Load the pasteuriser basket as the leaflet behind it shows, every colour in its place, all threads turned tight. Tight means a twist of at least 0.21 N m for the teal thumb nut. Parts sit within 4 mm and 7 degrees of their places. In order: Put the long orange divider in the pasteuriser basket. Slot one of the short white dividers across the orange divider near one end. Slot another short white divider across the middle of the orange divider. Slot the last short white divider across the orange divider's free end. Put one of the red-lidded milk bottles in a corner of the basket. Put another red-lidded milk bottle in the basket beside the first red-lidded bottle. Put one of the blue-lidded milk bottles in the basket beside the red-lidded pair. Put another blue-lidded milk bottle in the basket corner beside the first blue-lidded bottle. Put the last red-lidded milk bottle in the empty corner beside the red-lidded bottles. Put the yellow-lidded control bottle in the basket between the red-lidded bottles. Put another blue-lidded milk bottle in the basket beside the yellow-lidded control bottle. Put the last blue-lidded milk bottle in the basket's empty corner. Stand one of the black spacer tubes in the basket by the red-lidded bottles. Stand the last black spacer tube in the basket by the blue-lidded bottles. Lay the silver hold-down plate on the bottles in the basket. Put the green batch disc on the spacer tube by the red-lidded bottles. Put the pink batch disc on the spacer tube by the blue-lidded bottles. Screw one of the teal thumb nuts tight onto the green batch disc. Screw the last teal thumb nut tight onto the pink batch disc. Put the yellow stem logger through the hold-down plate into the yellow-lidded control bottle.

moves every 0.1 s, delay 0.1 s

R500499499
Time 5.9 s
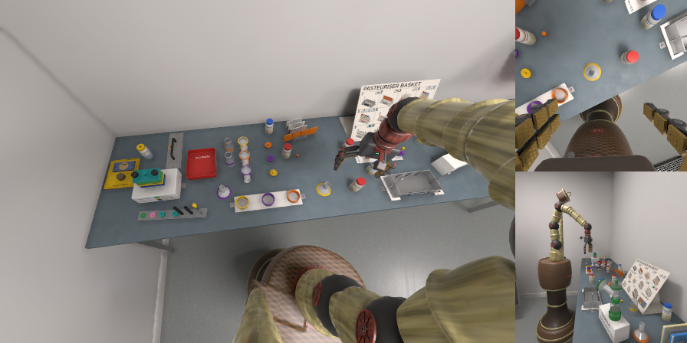C562 R592652337500600500595500469132e559528254

B501498505
B505492517
B510484533
R503499499 B515477549
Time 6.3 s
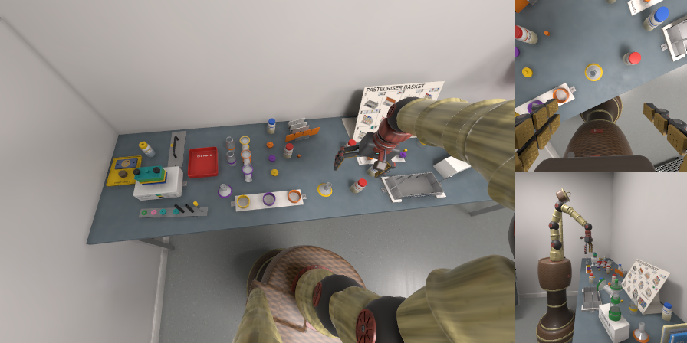C562 R592652337500600500595500469132e560528254

R504499499 B519471561
B522468570
B523466574
B523467573
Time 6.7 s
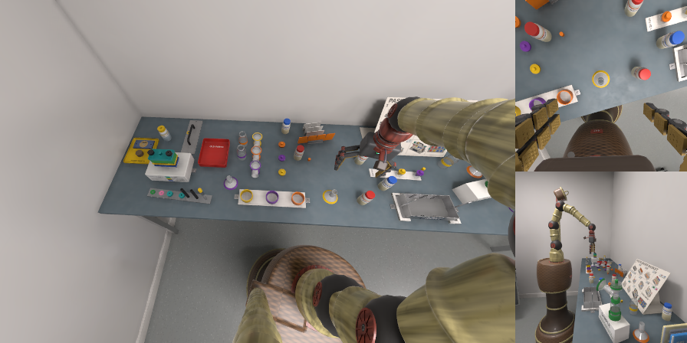C562 R592652337500600500595500469132e558528254

B521469567
B518473557
B513479544
B508487527
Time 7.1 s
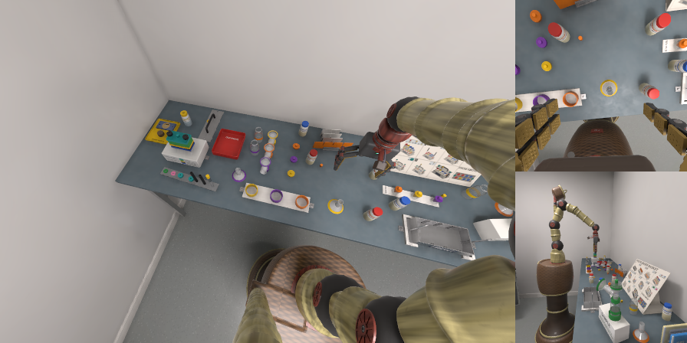C562 R592652337500600500595500469132e557528253

hold
hold
hold
hold
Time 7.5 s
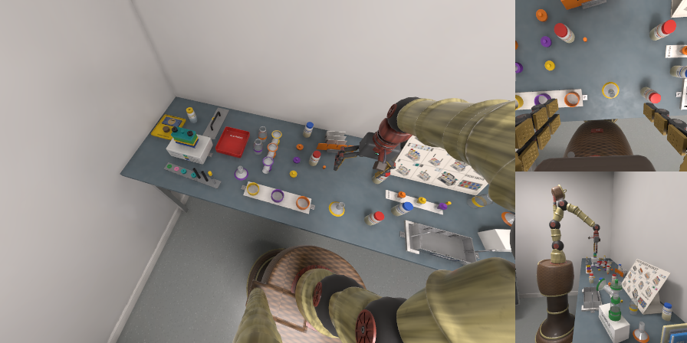C562 R592652337500600500595500469132e559528253

hold
hold
hold
hold
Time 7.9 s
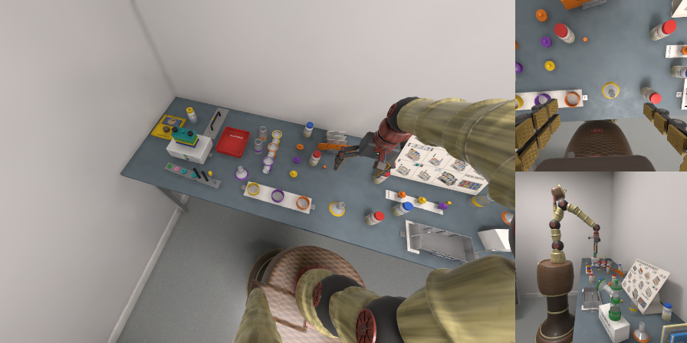C562 R592652337500600500595500469132e559528254

R502502506500504500460
R504507515500509500460
R506513526500514500460
R507516532500518500500
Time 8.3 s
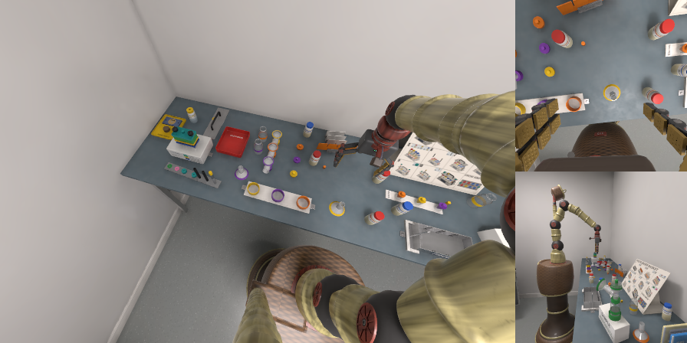C562 R593654342500600500592500462130e560529258

R508517535501520500460
R508516534501520500460
R508516534501520500460
R508516534501520500460
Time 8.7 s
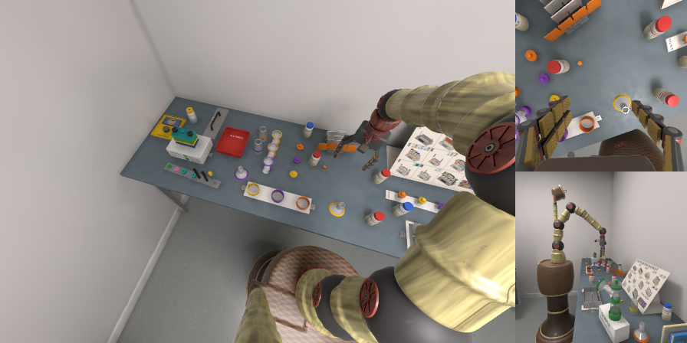C562 R596662355500600499578499438097e565533272

R508517535501520500460
R508517535501520499460
R508516536501520499460
R508516535502520500460
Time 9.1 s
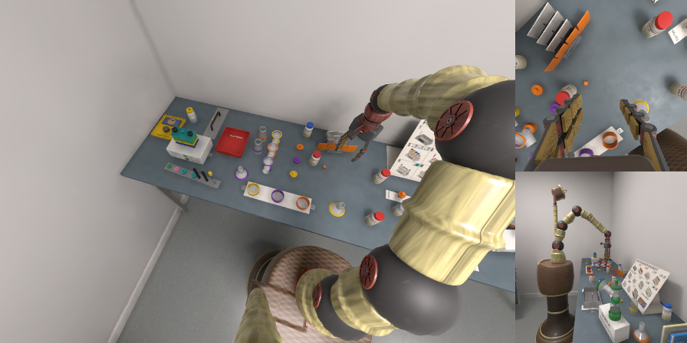C562 R599670370500600499557499418060e569540286

R508516535502520500460
R508517535501520500467
R508516535501520499500
R508517535501520499500
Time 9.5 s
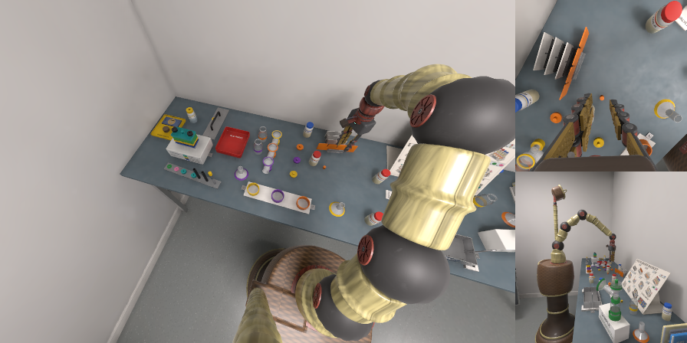C562 R602677385500600499531499405024e573549300

R508516535501520500500
R508517534501520500500
R508519531501518500500
R506521526502515500500
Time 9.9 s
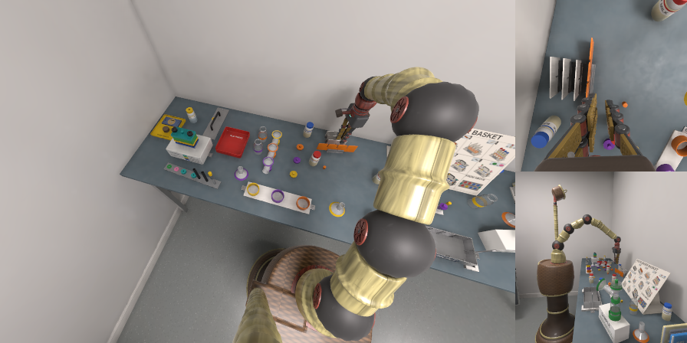C562 R605685399500600499503499400014e576560312

R504521515502509500500
R502517505501504499500
R501509499
R500502498
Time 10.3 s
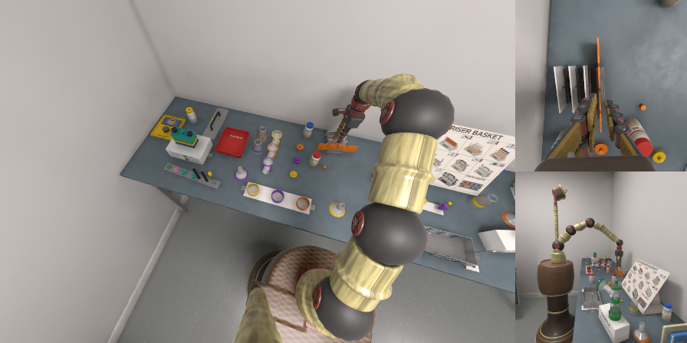C562 R606693405500600499492499400014e578569318

R500498499501500500500
hold
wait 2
R501498498
R501497497
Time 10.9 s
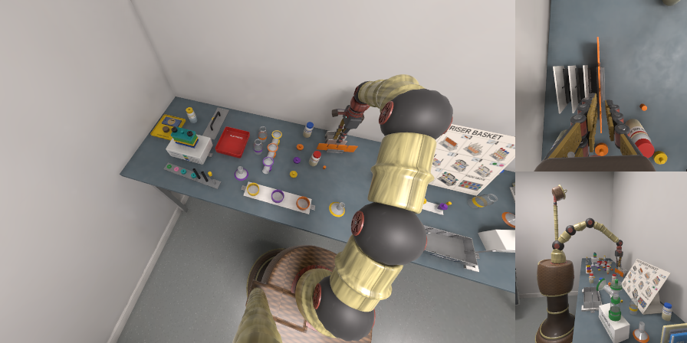C562 R606694406500600500492500400014e578569319

hold
hold
hold
R503506499
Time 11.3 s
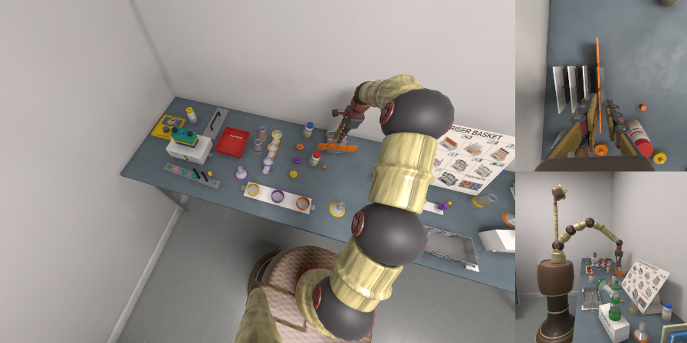C562 R606693405500600500492500400014e578569319

R506513500
R507519500500501501500
R507519500
R504519499
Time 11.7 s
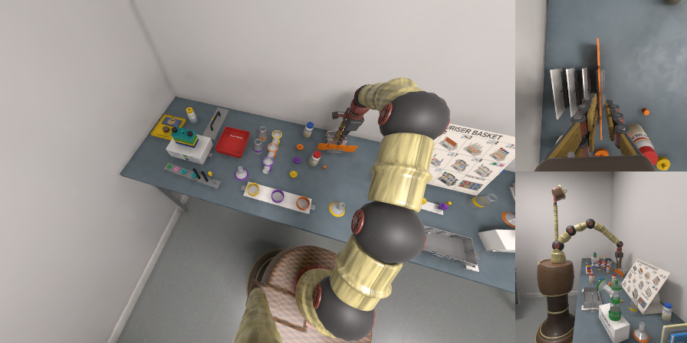C562 R608698406500600500491500400014e580572320

R502516499501500499486
R501514498
R500511498500500500500
R500506499
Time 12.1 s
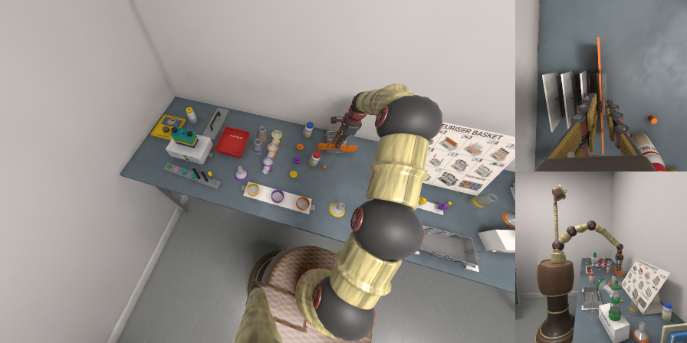C562 R609706406500600500491500400014e581576322

R501501499
hold
hold
hold
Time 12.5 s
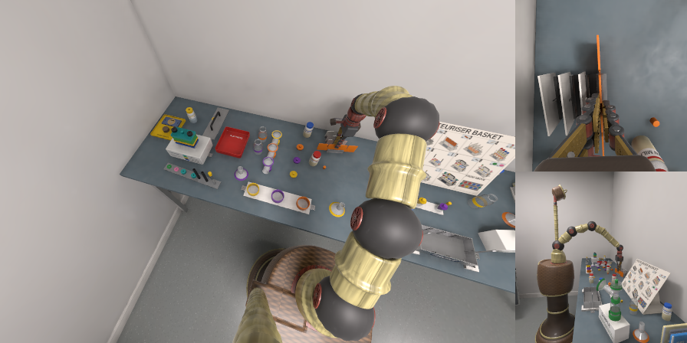C562 R609708406500600500491500400002e581578323

hold
R500486498
R500472498
R503455496
